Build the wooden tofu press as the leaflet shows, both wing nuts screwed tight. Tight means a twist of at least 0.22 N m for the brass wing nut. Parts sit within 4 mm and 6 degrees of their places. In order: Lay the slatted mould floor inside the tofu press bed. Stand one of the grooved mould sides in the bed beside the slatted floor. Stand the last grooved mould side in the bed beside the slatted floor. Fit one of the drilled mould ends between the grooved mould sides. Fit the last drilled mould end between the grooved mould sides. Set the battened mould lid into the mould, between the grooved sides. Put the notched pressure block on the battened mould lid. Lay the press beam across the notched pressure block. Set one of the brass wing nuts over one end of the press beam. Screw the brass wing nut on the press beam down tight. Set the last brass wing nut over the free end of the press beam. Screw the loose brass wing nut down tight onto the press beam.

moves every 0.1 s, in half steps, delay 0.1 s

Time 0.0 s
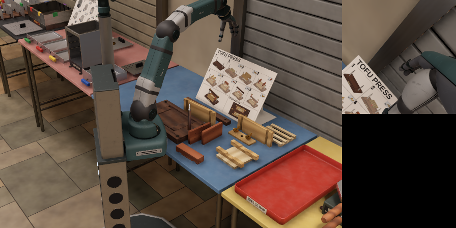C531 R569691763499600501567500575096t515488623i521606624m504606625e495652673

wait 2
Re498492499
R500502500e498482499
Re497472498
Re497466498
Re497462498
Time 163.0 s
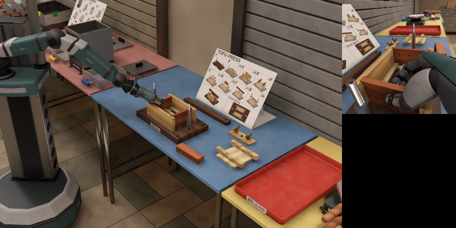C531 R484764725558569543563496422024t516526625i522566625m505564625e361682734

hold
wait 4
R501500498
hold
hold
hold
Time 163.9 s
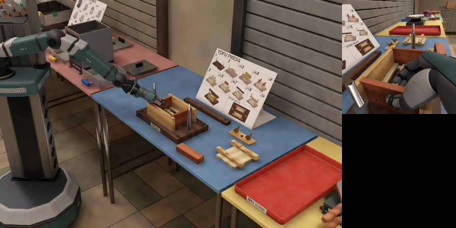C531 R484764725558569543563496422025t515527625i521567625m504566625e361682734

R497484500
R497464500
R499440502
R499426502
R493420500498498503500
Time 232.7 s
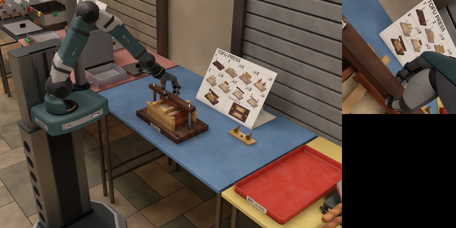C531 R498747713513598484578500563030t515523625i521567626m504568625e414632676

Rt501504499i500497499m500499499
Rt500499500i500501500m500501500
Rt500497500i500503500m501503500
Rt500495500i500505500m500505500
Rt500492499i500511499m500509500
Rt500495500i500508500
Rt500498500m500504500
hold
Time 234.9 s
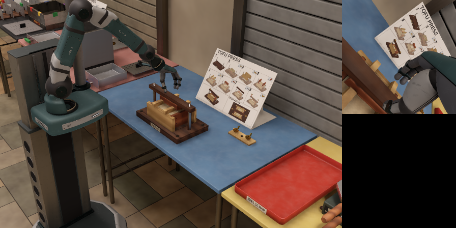C531 R498738713513598484578500563047t515515624i521578626m504577625e408629673

Rt500479500i496522499m501468468
Rt500476498i495522497m501473459
Rt500482497i496515497m502486467
Rt500490498m501499482
Rm501499491
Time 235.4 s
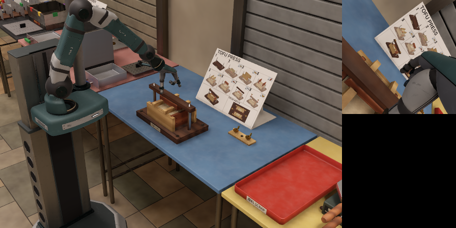C531 R498738713513598484578500563069t515490623i516604624m506544581e408629673

hold
Rm500499497
R501500498500502500500t500504501i500494501
R517500497504506501500t500512502i500482502
R538500496506514502500t500512501
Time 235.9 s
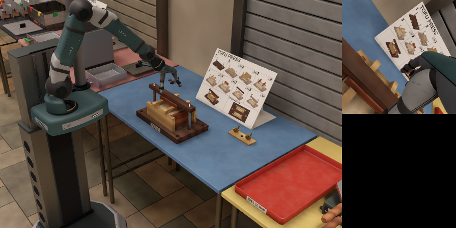C531 R499738712513598485579499561064t515492624i515598625m506544574e409630673

R566500491509522504500t500513500i500486500
R585500485514528505500t500511500i500488500
R594500480516532505500t500512500i500488500
R595500478516532505500t500513500i500488500
R596498474516532505500t500511500i500495500
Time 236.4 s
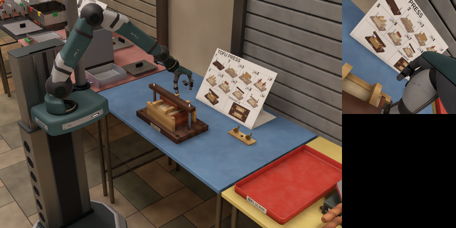C531 R519738709505600494592497540034t515511625i515576625m506544574e422637674

R597500469515532503500t500510500i500495500
R598500465516532502500t500499500i500498500
R597500462516532502500t500503499i500492499m500500498
R597500459516532502500t500504500i500499500m499500500
R596500456517532500500t500505500m500500501
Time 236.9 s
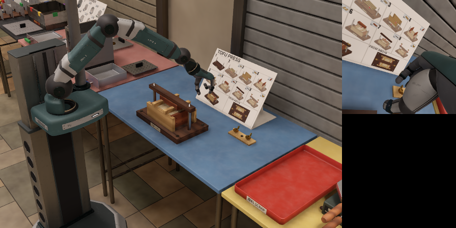C531 R544738701502600508599497512022t515519624i515569625m506544573e437648673

R596500454517532500500t500502500i500499500m500500501
R595500451517532500500t501507499i501491499m500500498
R593504447517532500500t500501500i499500500m500501500
R590512444517530500500i499503500m500500501
R575536451514526501500
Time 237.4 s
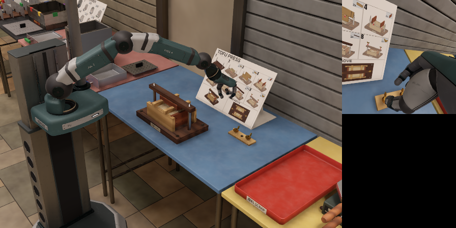C531 R566738691504598521599499486016t516524624i516567625m506544573e449662670

R559566459510520500500
R535590476506512499500
R515598489
R502588497
R500570497
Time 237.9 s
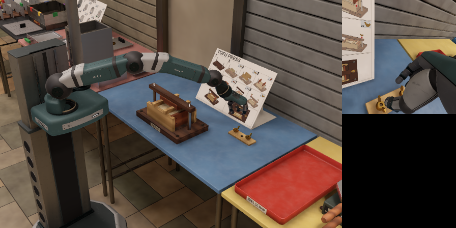C531 R577757684506596526597501474020t515523624i515571625m506544575e459684667

R498542499501500498500
R498516499
hold
R500498500
R500500500500500500500
R502514501
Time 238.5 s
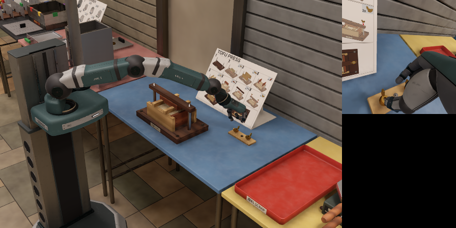C531 R577765684507596527596500474020t515523624i515571625m506544575e460688667

R500530503
R500542503
R500544503
R500538500
R500532500
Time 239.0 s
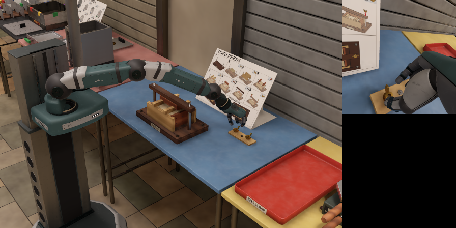C531 R577774684507596527596501474020t515523624i515571625m506544575e462695667

R500524500
R500516500
R500508500
hold
hold
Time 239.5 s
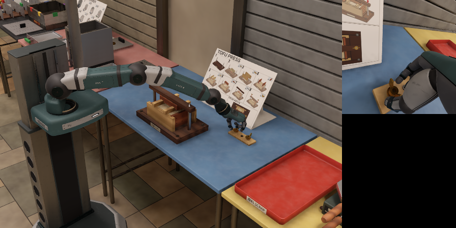C531 R577778684507596527596500474020t515523624i515571625m506544575e462698667

Rt500503500i500497500
Rt500505500i500496500
Ri500496500
Rt500504500i500496500
Rt500504500i500496500
Rt500504500i500496500
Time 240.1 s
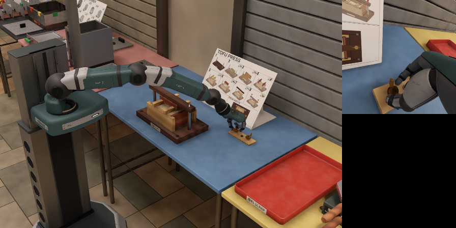C531 R577778684507596527596500474011t515529624i515566625m506543575e462698667

Rt499504500i500495500
Rt499504500i500495500
Rt500499500i501495500
Rt500501500i500499500
Rt501505498i501495498m500500499
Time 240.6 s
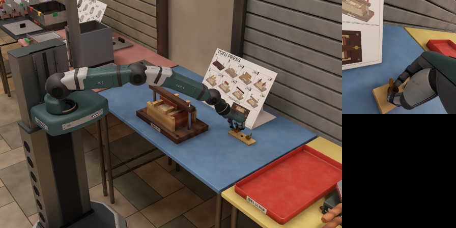C531 R577778684507596527596500474007t515531625i516561626m506543575e462698667

Rt501511497i501492497m500500497
Rt501513496i501490496
Rm500500497
Rm500500497
Rm500500497
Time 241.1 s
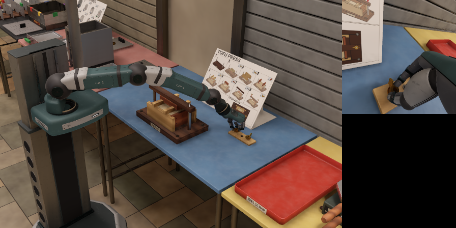C531 R577778684507596527596500474004t515533624i516560625m506544570e462698667

Rm500500497
R498498499
R498484499m500500497
R500462500
R499436502
R494420505500498500500t502510497m500500497
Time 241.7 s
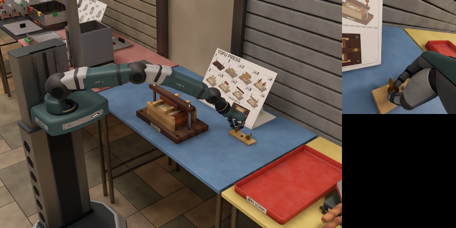C531 R577773684507596527596500474004t515533624i516560625m506544567e461693667

R480420520500496500500
R463430540500494500500
R446448557500490500500m500501498
R433464568500488500500
R426476570500488500500
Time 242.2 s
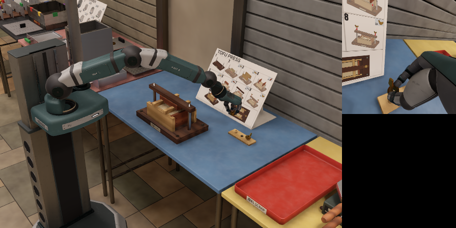C531 R568756693506596527598500479004t515533624i516560625m507545563e454672671

R424480571500488500500
R420480568499488502500
R419478567499486502500
R417478563499486502500
R416478560502488501500
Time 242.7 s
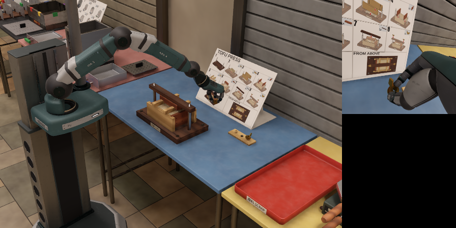C531 R548751710503596527600499490004t515533624i516560625m507545563e442655677

R413478558502488501500
R411478557499486502500
R409478553499486502500
R407478549500486500500
R407478546502486501500
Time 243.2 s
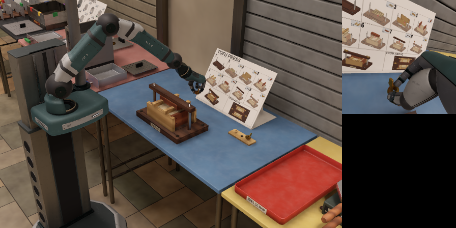C531 R526746724500596527600499502004t515533624i516560625m507545563e429643680

R405478542500486503500
R404476539500486503500
R402476535499486502500
R400476531500486500500
R400476528500486500500
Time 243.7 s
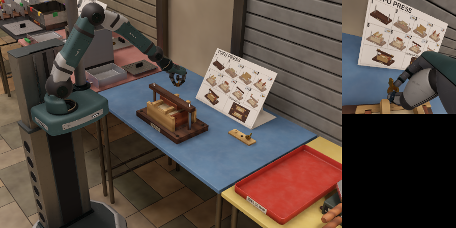C531 R501740734497596527599500514004t515533624i516560625m507545563e413633679

R400476526499486502500
R400478521499486502500
R419492515499488502500
R447510508499492502500
R475514507
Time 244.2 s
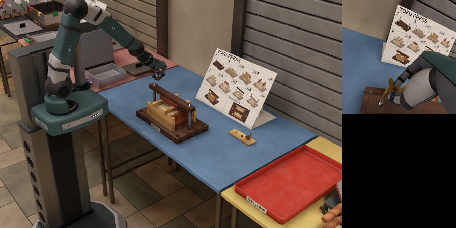C531 R480735738494596527597499525004t515533624i516560625m507545563e401628676

hold
R496500502
hold
R499500502500500500500
R499504502
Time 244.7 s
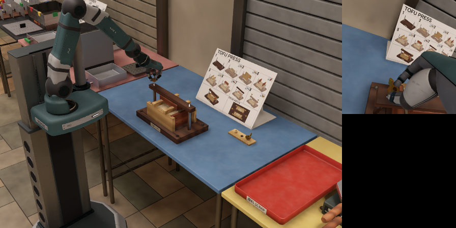C531 R476737739493596526596500527004t515533624i516560625m507545563e400628676

R499506502
R498510499
R498510499
R500512500
R500512500
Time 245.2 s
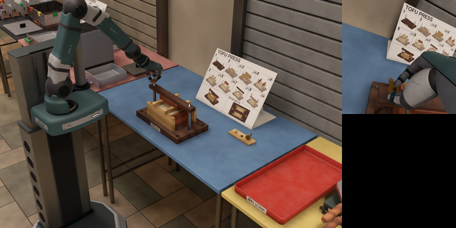C531 R476739739493596526596500527004t515533624i516560625m507545563e402628677

R500512500
R498512499
R498512499
R498508499
hold
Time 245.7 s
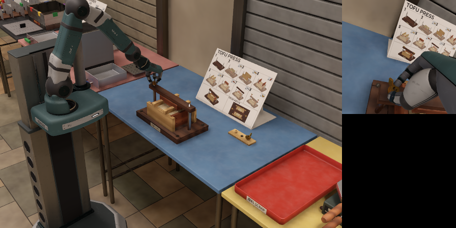C531 R476742739493596526596500527004t515534623i516561625m507545563e403629678

R498502499
R497502500500500500500
hold
R500500500
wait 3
Rt501507498i501492498
Rt500502499i500497499
Rt500499500i500501500
Rt500497500i500503500
Rt500495500i500505500
Rt500482500i500517500m500499505
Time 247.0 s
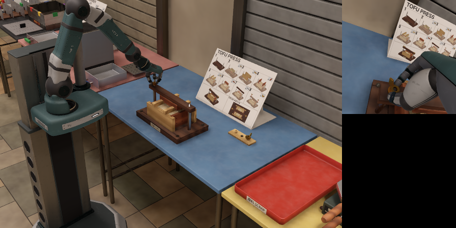C531 R476742739493596526596500527007t515532624i515563625m507545563e404629678

Rt500484501m500499504
Ri500510500m500500506
Rm500500506
Rt500499500m500500506
Rm500499505
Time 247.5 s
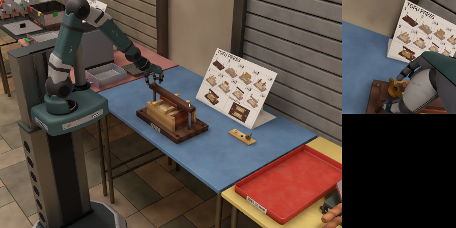C531 R476742739493596526596500527031t515515624i515578625m507544570e404629678

hold
hold
hold
R505486504494492498500
R511472508488486496500
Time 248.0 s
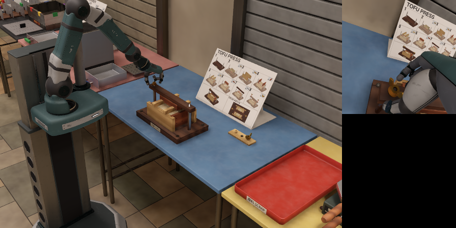C531 R476742739493596526596500527030t515515624i515578625m506543574e404629678

R519466514486482495500
R527470514485482494500
R538482516485482494500
R545496513486482492500
R537514507486482492500
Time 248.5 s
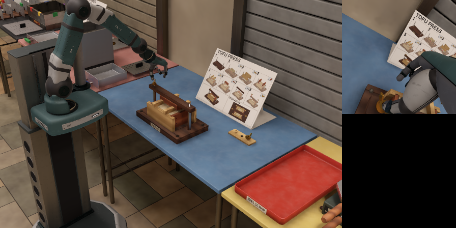C531 R483736742494599512591500542030t515515624i515578625m506543574e404629679

R520524500486482492500
R498524486488482493500
R482514474489482492500
R465506477492486494500
R454502491497490498500
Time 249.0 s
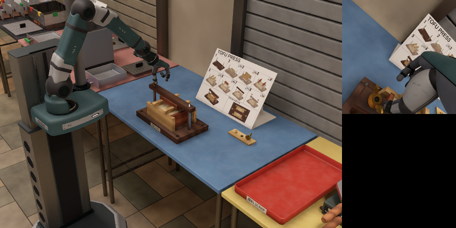C531 R485740739500600500583500556030t515515624i515578625m506543574e408631681

R455502514500492500500
R461502533500490500500
R480502545500490500500t502498500
R499500549500492500500
R523500544t503500500
